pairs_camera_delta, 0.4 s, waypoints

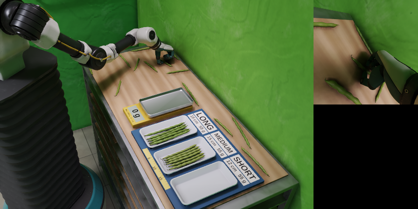R 43 -215 1732, 14 84 53, 71 -46 54, 10, tips 17 29 106, 18 65 108, 6 43 74, -10 40 66, -21 39 60. Base. Camera 966, 0 -76 -65

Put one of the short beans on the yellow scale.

position x=-1 y=+2 z=+2 grip=+1 thumb thumb_x=+0 thumb_y=+0 thumb_z=+0 index index_x=+0 index_y=+0 index_z=+0 middle middle_x=+0 middle_y=+0 middle_z=+0 ring ring_x=+0 ring_y=+0 ring_z=+0 little little_x=+0 little_y=+0 little_z=+0 | base forward=+0 left=+0 turn_left=+0.0
